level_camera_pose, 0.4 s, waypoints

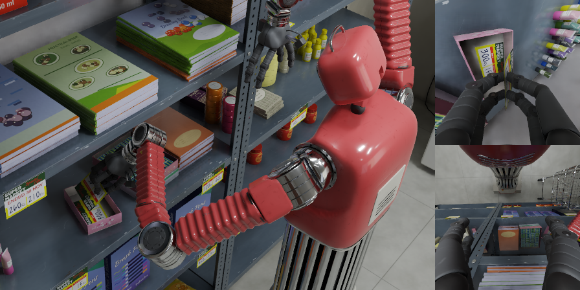R 218 937 1439, 0 100 0, -65 0 -76, 126, tips 18 -74 147, 18 74 147, -18 74 147, -18 -74 147. L -246 1305 1331, -63 77 -5, -71 -60 -38, 0, tips 18 3 145, 18 -6 146, -18 -7 146, -18 3 145. Camera 2294, 5 64 76, 100 -8 0
R554734610500600500435500424126t500500500i500500500m500500500r500500500 L439826583437577495429440462000t500500500i500500500m500500500r500500500

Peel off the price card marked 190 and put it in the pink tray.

R555734610 L438828583439579495428442461000t500471480i500546457m500544461r500460467
